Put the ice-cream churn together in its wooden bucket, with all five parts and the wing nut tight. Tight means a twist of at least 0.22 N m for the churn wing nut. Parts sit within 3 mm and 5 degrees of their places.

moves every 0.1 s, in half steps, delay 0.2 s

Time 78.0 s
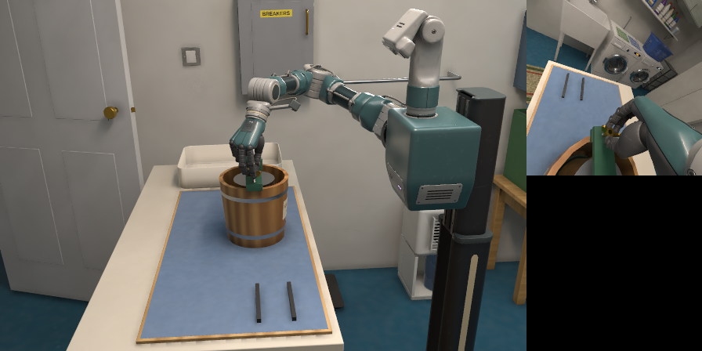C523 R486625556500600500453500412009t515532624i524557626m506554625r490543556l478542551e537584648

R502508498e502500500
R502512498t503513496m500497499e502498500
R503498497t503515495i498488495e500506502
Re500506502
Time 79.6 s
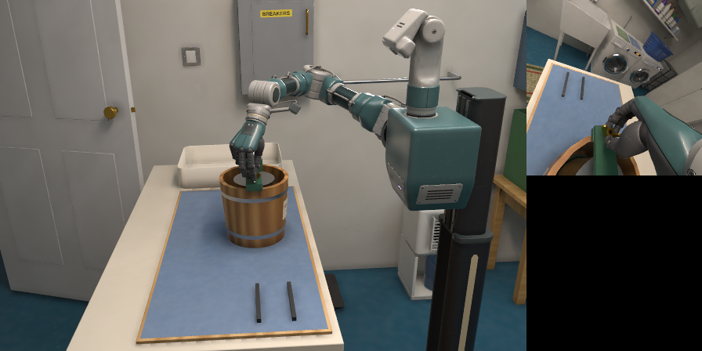C523 R486627556499600500453500412008t515532624i525556626m506554625r490543556l478542551e537584648

R507500497
R506500499
hold
R504500501
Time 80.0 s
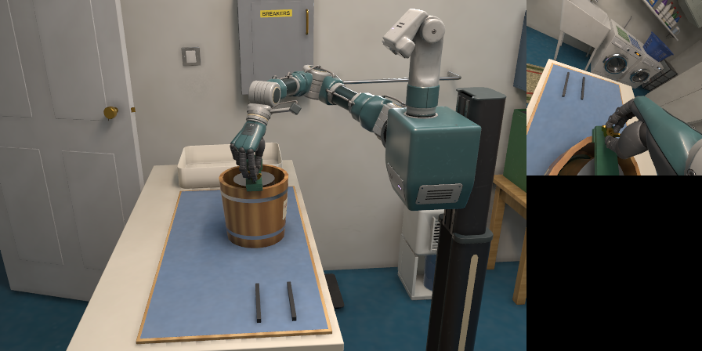C523 R486627556499600501453500412008t515532624i525556626m506554625r490543556l478542551e537584648

R502502500
R500502500
Rt504514496i496488495m500497498
R498500498
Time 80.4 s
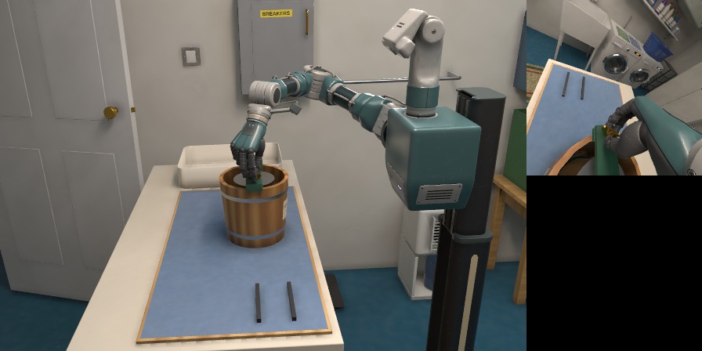C523 R486627556499600500453500412008t515532624i525556626m506554625r490543556l478542551e537585648

Rt504515496
R503500497
R505500497500500500500t503516495
hold
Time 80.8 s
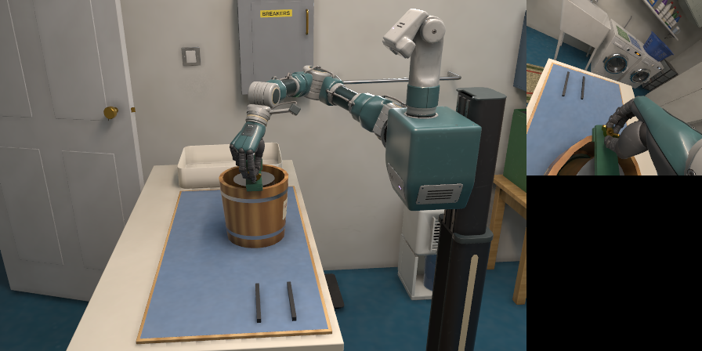C523 R486628556500600500453500412009t516531625i524556626m506553624r490543556l478542551e537585648

hold
R502498498t502509498i498493498m500499500
R502496498t500501500i500499500m500499500
R503492497500500500500t500499500i500501500m500501500
R503492497t500498500i500501500m500502500
R507494497i500502499m500503499
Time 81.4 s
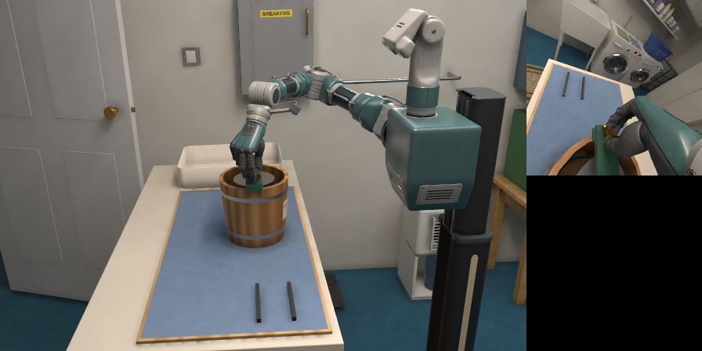C523 R486627556500600500453500412010t515530625i524558626m506554625r490543556l478542551e537585648

R509498496t500498500i500502500m500503500
R513500489t500494499i500510499m500510500r500498502l500499501
R513500480t500489500i499514500m500518501r500499504l501498505
R511500472t500488500i499515500m500519501l500499504
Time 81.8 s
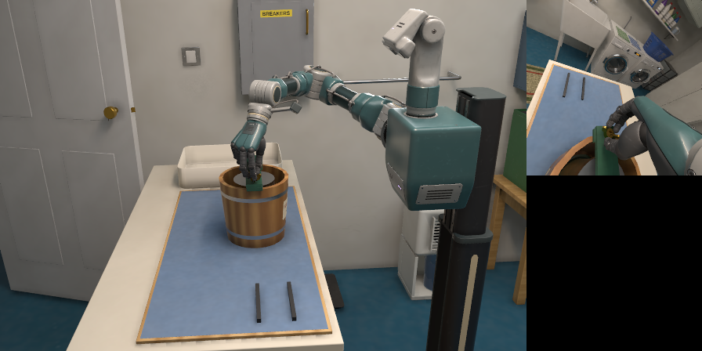C523 R487627556500600500453500412016t515528625i524560626m506558624r490543556l478542551e537585648

R506500464t500493500m500511501r500499506l501498504
R497500458t500498500m500503500r500499505l501498503
R489500459r500499505l501499503
R477498464r500500502
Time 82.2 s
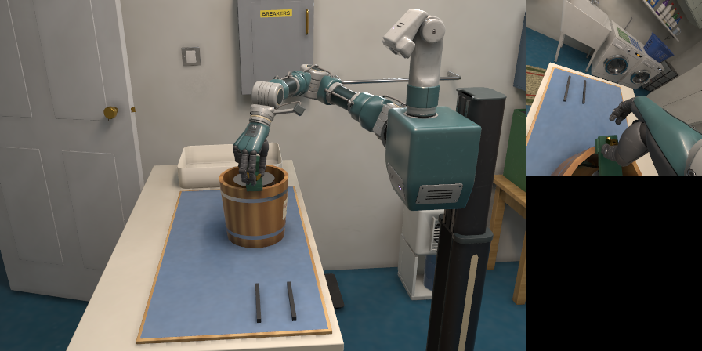C523 R489627550500600500453500412045t515517624i523576626m506577625r490541562l478539556e535583646

R471498473t501504500r500500501l500500501
R466498488t500506499l500500501e487498487
R466500505t499507499e495502495
R473500520t498506499l500501501e505506507
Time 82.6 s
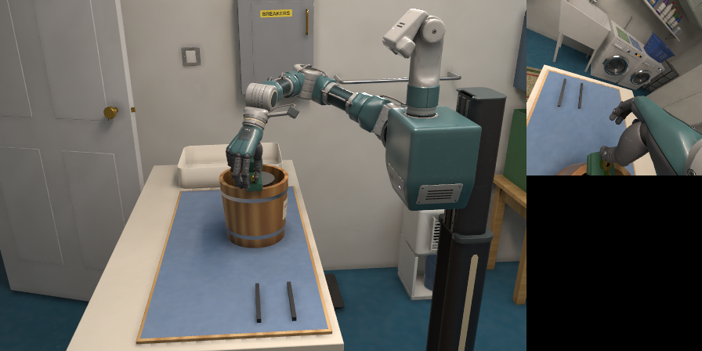C523 R484627544500600500453500412048t517513625i523577626m506577625r490540565l479538558e529582640

R483500529
R496500536t496501500
R509502535t496499500
R522502532t496497500
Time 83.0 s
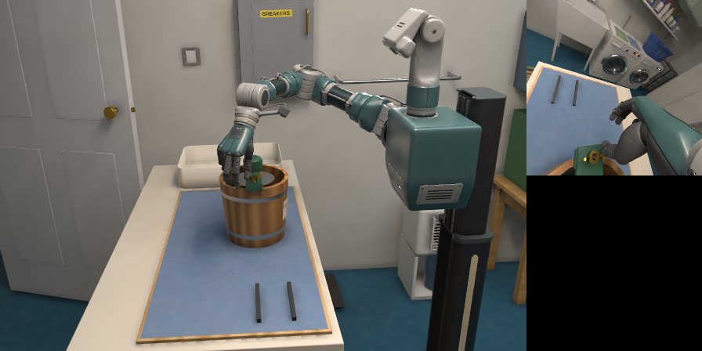C523 R478627548500600500453500412040t517522624i523577626m506577625r490540566l478539559e529583640

R532500522t497495500
R539500509t499493501
R540500495t501493501
R534500479t502494501
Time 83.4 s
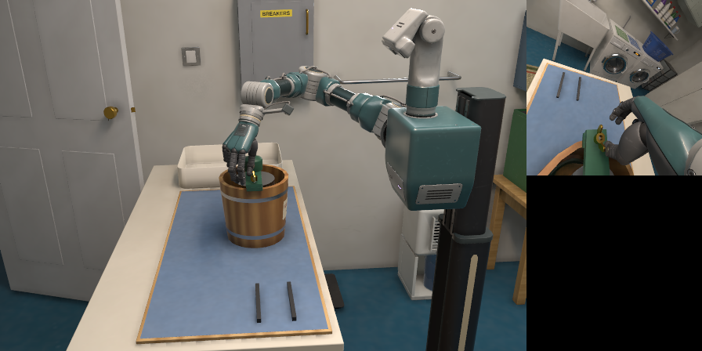C523 R482627554500600500453500412040t512522623i523577626m506577625r490540566l478539559e534585645

R524498468t503495501
R511498459t505497501e484484482
R499498459
R486498462t506502500
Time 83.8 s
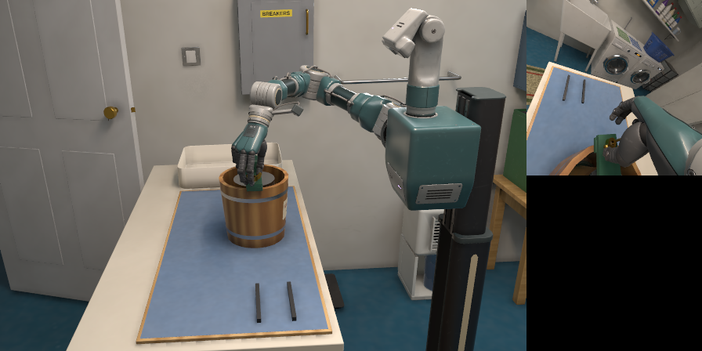C523 R488627551500600500453500412048t511514624i523577626m506577625r490540566l478539559e534584646

R474500470t505505500
R467500482t503508499
R466500498t501509499
R470500514t499509499
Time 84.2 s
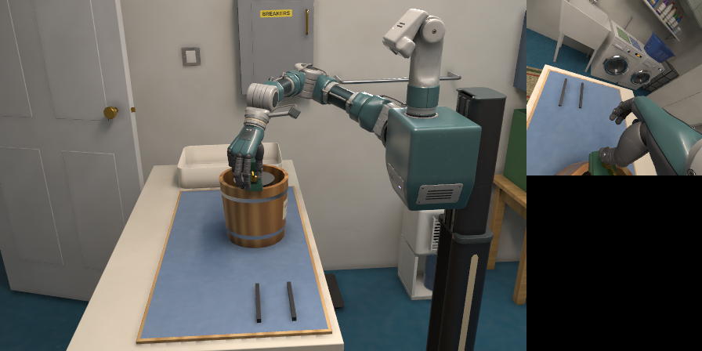C523 R484627544500600500453500412051t518510625i523577626m506577625r490540566l478539559e529582641

R476500525t497507499
R489500532t495504500
R502500537t494501500
R517500535t494498500
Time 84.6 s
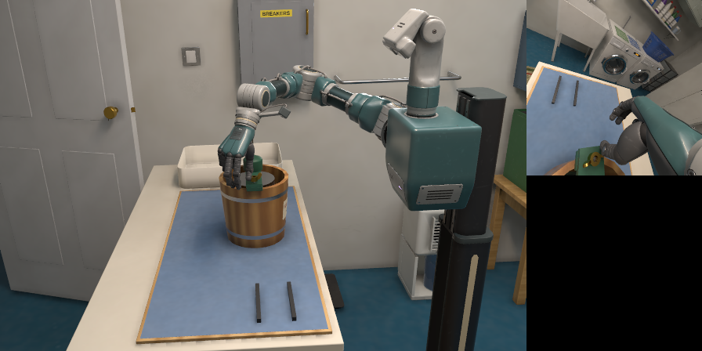C523 R479627547500600500453500412040t520521624i523577626m506577625r490540566l478539559e528583640

R529500527t495495501
R538500515t497493501
R538500503t499492501e519496515
R528500496t501493501
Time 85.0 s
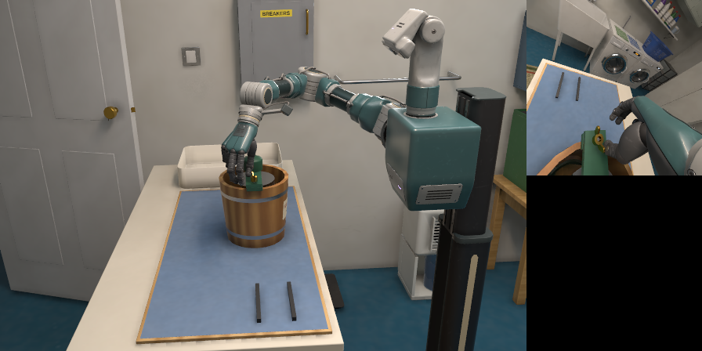C523 R482627554500600500453500412039t513523624i523577626m506577625r490540566l478539559e533585645

Rt503494500
Rt504496500
Rt504498500
Rt504499500
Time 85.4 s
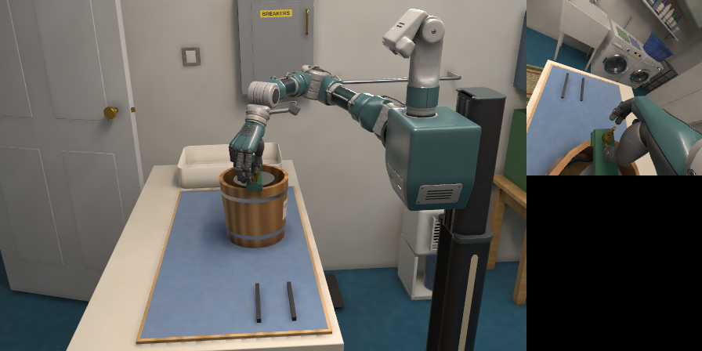C523 R486627554500600500453500412046t511516624i523577626m506577625r490540566l478539559e536584647

Rt504499500
Rt504500500
Rt504500501
Rt504501501
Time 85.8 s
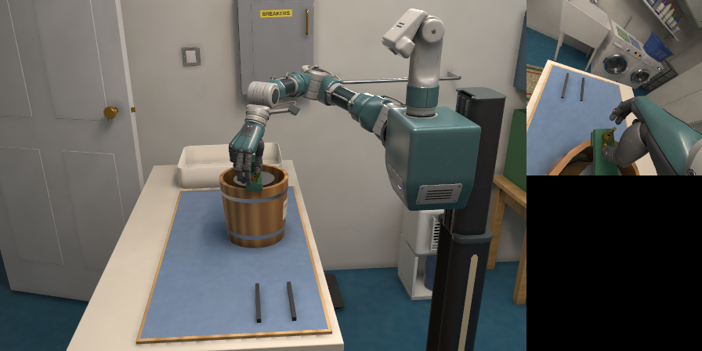C523 R486627554500600500453500412046t514515624i523577626m506577625r490540566l478539559e536584647

hold
Rt503501500
hold
Rt502501500
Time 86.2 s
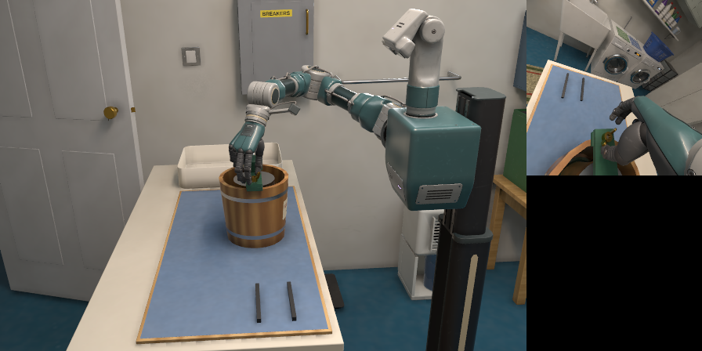C523 R486627554500600500453500412046t515516625i523577626m506577625r490540566l478539559e535584647

R509500490
R517500477t502502500
R518500465
R509498459
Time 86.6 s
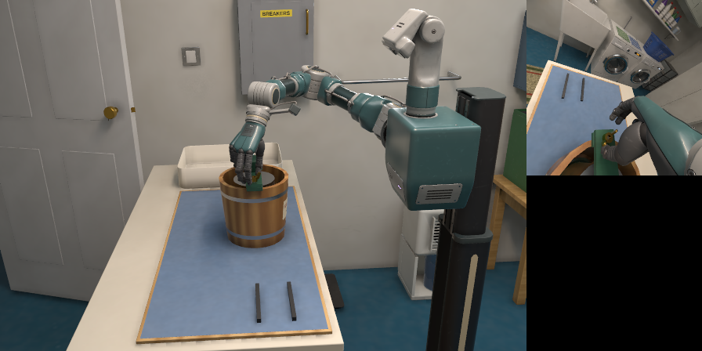C523 R486627553500600500453500412046t515516625i523577626m506577625r490540566l478539559e535584647

R495498458t502503499
R482500463t502504499
R471500475
R465500490t500505499
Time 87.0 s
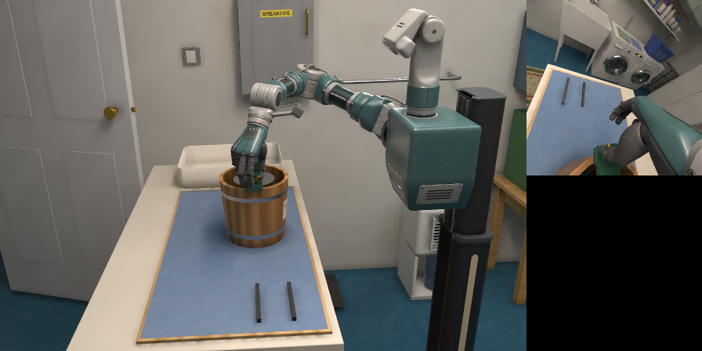C523 R487627546500600500453500412047t517515625i523577626m506577625r490540566l478539559e531583643

R466498505
R471500518t497504500e503504505
R481500529
R495500538t495500500
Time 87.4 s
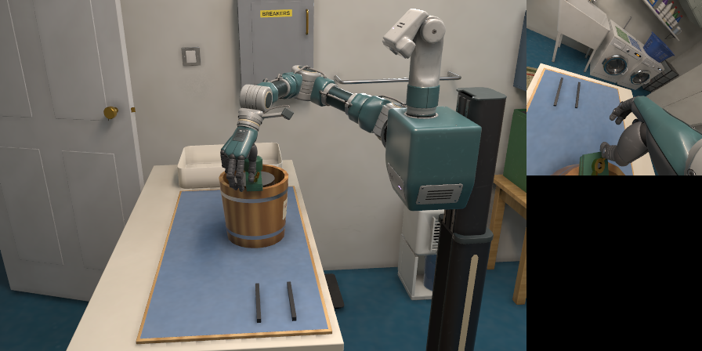C523 R480627545500600500453500412043t519519624i523577626m506577625r490540566l478539559e527583639

R512500538
R523500532t496496500
R532500520t497494501
R539502507t498493501
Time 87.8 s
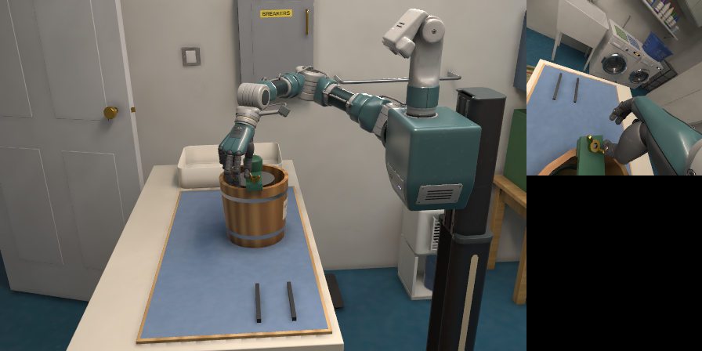C523 R479627552500600500453500412038t515523623i523577626m506577625r490540566l478539559e531584643

R539500492t500493501
R534500477t502493501
R522498466t503495501
R510500457t505497500e480486479
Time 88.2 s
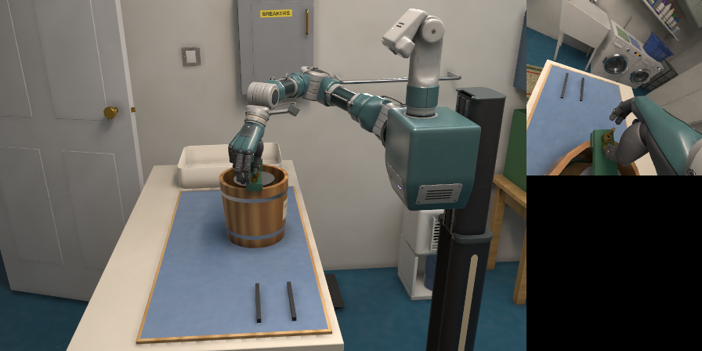C523 R486628553500600500453500412044t511518624i523577626m506577625r490540566l478539559e535585647

R495500458t506501500e475488474
R482498463t506504500e475490474
R471498475498500500500t505507500
R464500488t502509500
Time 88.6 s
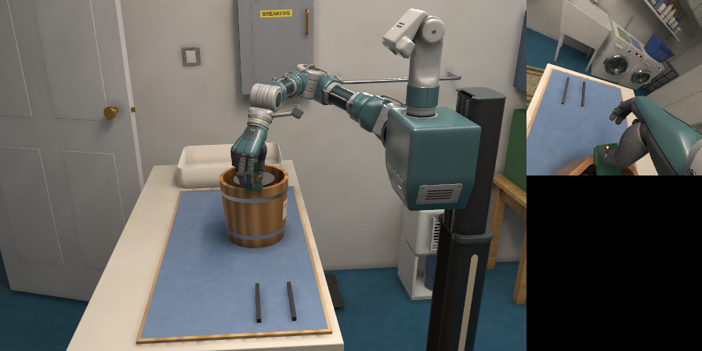C523 R487628546500600501453500412052t514510625i523577626m506577625r490540566l478539559e531583643

R467500503t500509500
R471500518t498508499
R483500531t497506499
R495500538t495503499
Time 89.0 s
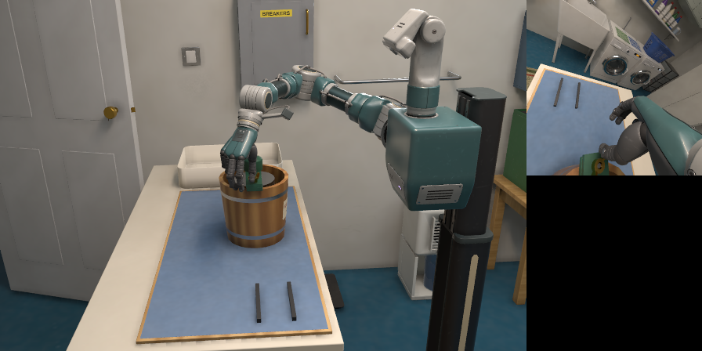C523 R480628545500600500453500412045t520517625i523577626m506577625r490540566l478539559e528583639

R510500535t494500500
R523500532t494497500
R532500520t496494501
R539500507t498492501e522500519
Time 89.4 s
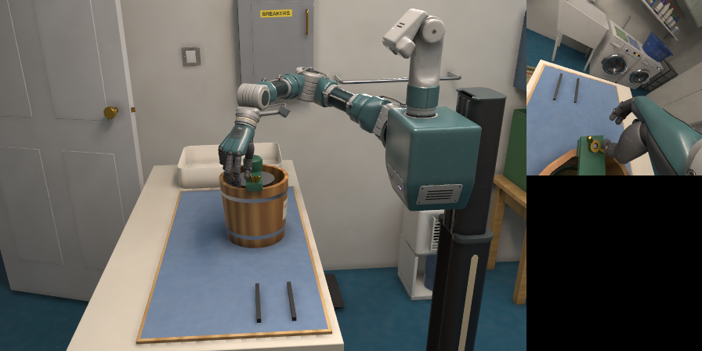C523 R479628552500600499453499412037t516525623i523577626m506577625r490540566l478539559e531585643

R539500490t500492501e512494509
R534500477t502493501e500492498
R522500466t503494501e489490487
R510500457t505497500
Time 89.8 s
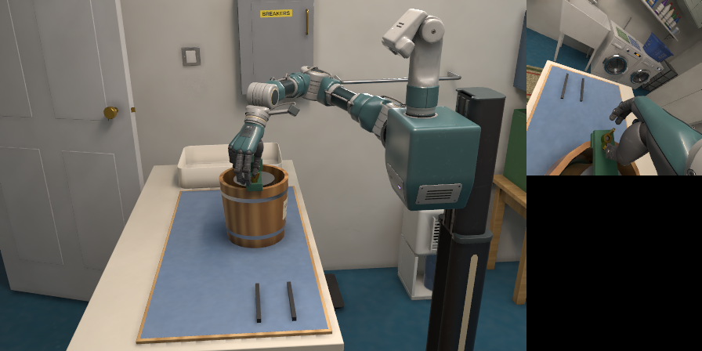C523 R486628553500600500453500412043t511518624i523577626m506577625r490540566l478539559e535585647

Rt506500500
R504498499t507503500
R505496532t505506500
R501498558t503506500
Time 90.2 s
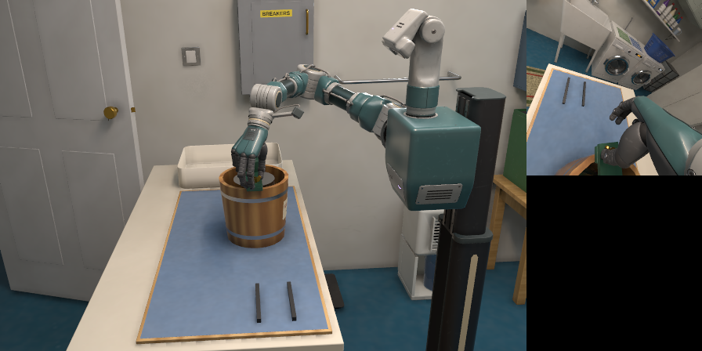C523 R488628548500600500453500412051t513510624i523577626m506577625r490540566l478539559e532583643

R498500555t499503500
R498500528t498502500
hold
R501500494
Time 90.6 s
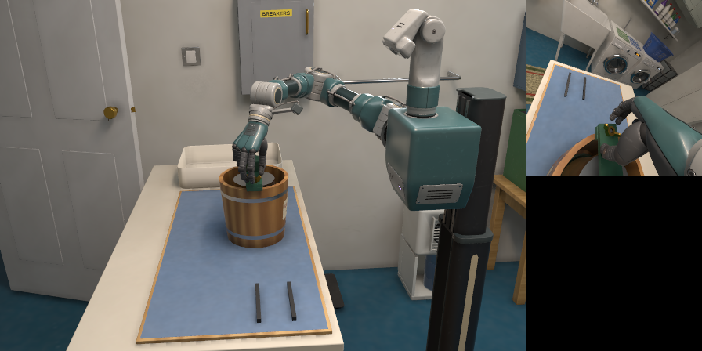C523 R488628558500600499453499412045t516517624i523577626m506577625r490540566l478539559e538586649

hold
hold
R502500498500508500500t500503500i500496499m500497500
R502502498500514500500t500508500i500490499m500492500
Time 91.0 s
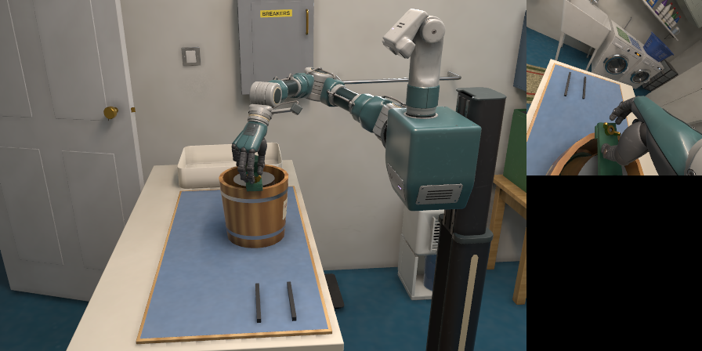C523 R487628557500600500453500412044t515517624i523577626m506577625r490540566l478539559e538586650

R502502498500518500500t500512500i500487500m500488500
R502502498500518500500t500511500i500489500m500488500
R503502497500518500500t500501500i500499500m500499500
R503504497500518502500t500506498i499498499m500499499r500500499l500500499
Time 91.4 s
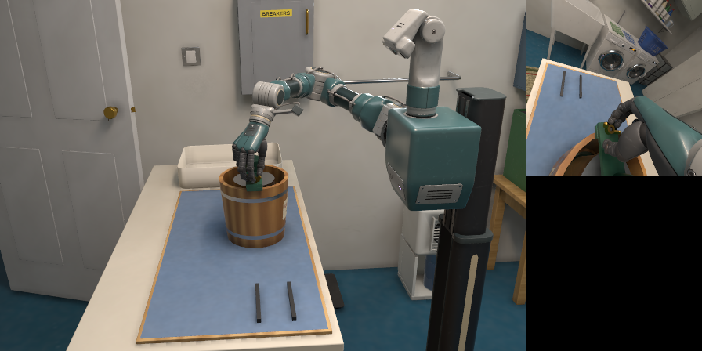C523 R488628558500600499445500417024t515527625i524566626m506567625r490540566l478539559e539586650

R502504498502518502500t501513495i499494497m500495497r500500497l501500497e504492501
R502502498502518500500t502522493i499488497m499489496
R502502498500518500500t501516495i499489497r500500497l501501497
R502500498500518500500t501510497i499491498m500494498r500500497
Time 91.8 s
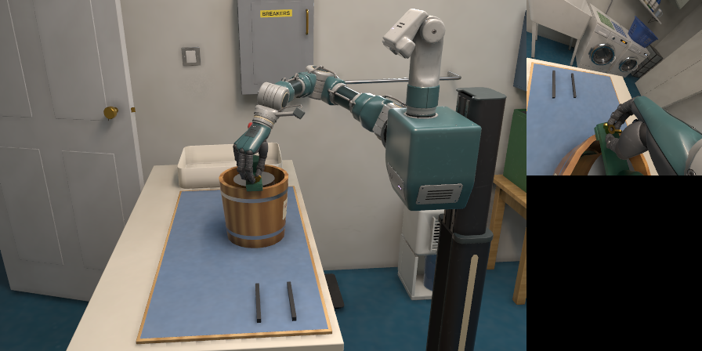C523 R487629557500600500435499424011t516537622i523564625m506562624r490540564l479539557e539585650

R502500498500518500500t501508497i499493498r500500497l500500498
R502500498500518500500t502510497i498492498m500493498r500500497l500500498
R502500498500518500500t502513495i498491497m499492497l500500498
R502500498502520500500t502514495r500501497l500501498
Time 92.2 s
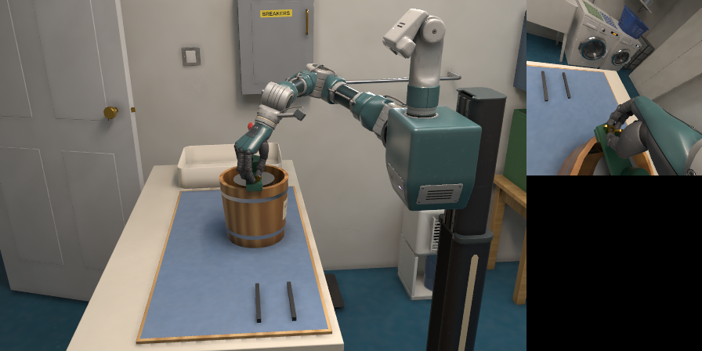C523 R488629557500600499426499433010t515537622i524562625m506561624r490540560l479540555e539584649

R502502498502524500500l500501498e495486493
R502502498500530500500t503514495
R502500498500538500500r499501499l500501499
R502500498500542500500l500501499
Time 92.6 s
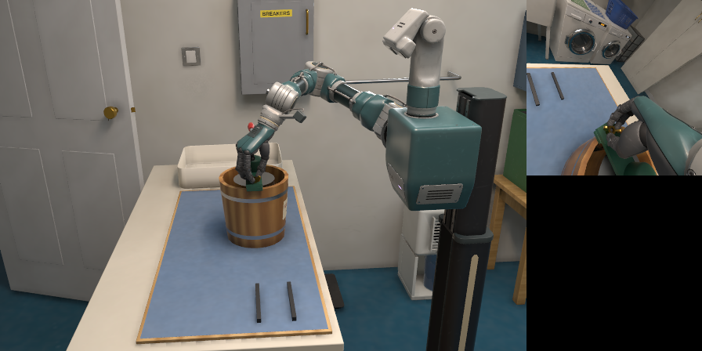C523 R488629557500600499416499445009t514537622i524561625m506562624r491541557l479541552e538582648

R503500497500542500500
R503500497500542500500m500491496r500502499
R503500497502542500500t504516494i498490497m500490496e478476470
R503500497502542500500
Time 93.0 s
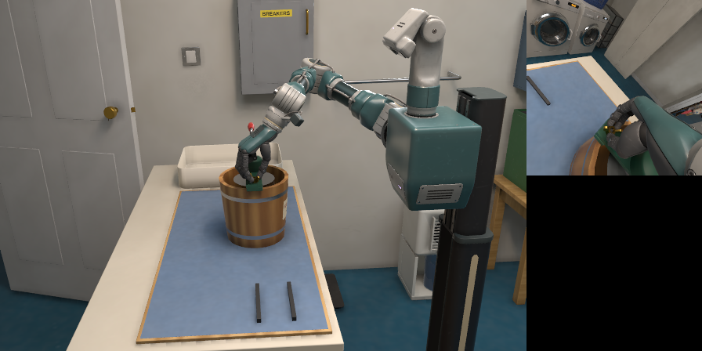C523 R488629557500600499404499471009t514537622i524561625m506562624r490542556l478542551e535579645

R503500495500542500500
R503500495500542500500
R503500497500542500500
R503500495500542500500t506516494i499491497e478476462
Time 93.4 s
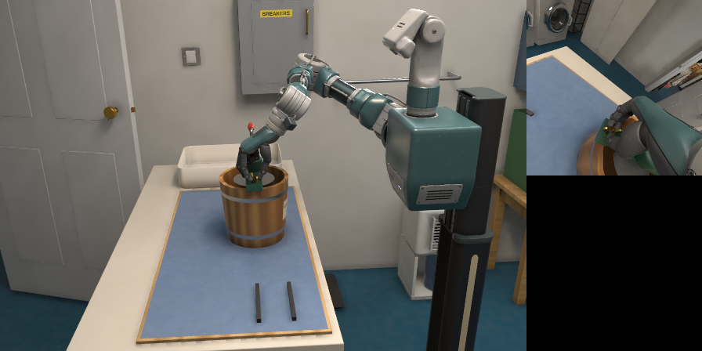C523 R488629556500600499400500500009t514537622i523560625m506561624r490543556l478542551e531574639

R501500494500542500500
R501500494500542500500t507515495i498493498m499490496
R501500494500542500500
R501500494500540500500t508514495i498494498
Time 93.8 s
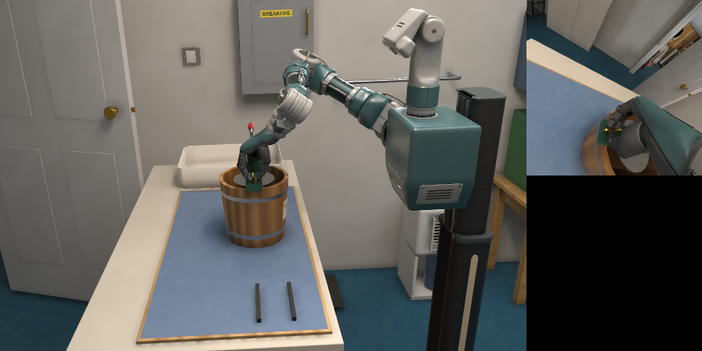C523 R488629556499600499404500529009t513537622i524559625m507562625r490543556l478542551e526570631

R503500495502530500500t509513495i499495498m499490496
R503500497500520500500t509513496
R503500497500516500500i499496499
R503500497500514500500t509514495
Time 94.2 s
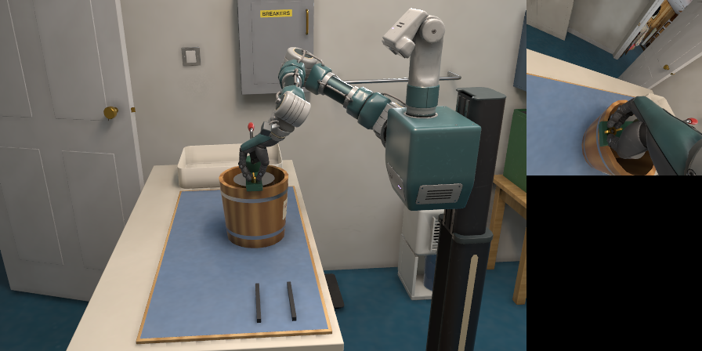C523 R487629556499600500414499551010t513536623i523559625m506563625r490543556l478542551e522568624

R503500497500514500500
R503500497500514500500
R503500497500516500500e497494487
R505500497500516500500i500495498m500487495
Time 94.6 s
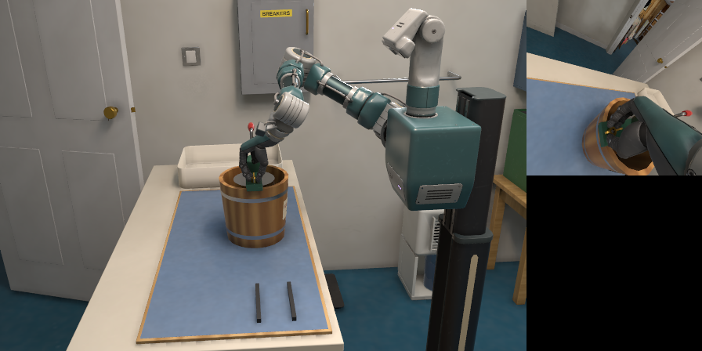C523 R487629555499600500419499559010t516536623i523559625m506564625r490543556l478542551e520567621

R505500497500516500500e499490487
R503500497500514500500e499486485
R503500497500514500500e502482484
R503500497500514500500e502482484
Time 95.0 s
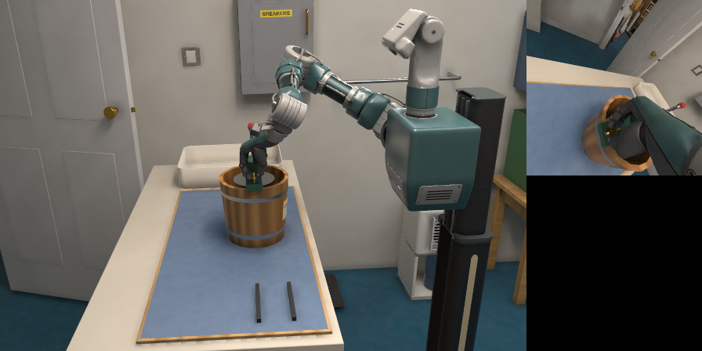C523 R487629555499600500426499567010t516536623i524558624m508564625r490543556l478542551e520566618

R503500497500516500500i499497499e504482484
R503502497500516500500e504482484
R503500497498514500500e504482484
R503500497498514500500
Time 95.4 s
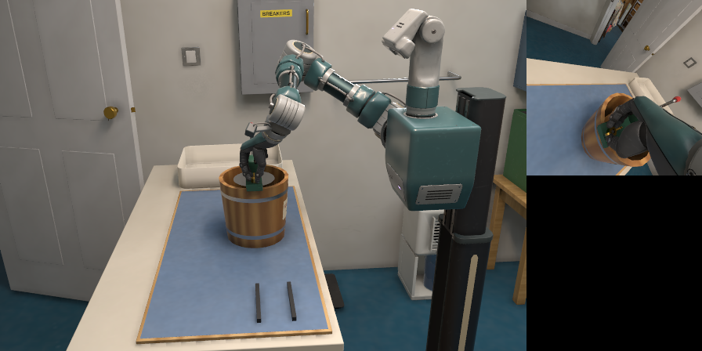C523 R487629555499600501432499574010t515536623i524558624m508564625r490543556l478542551e520562615

R503500497500516500500
R503502497500516500500t509513495e497496485
R503502497500516500500
R503500497498514500500
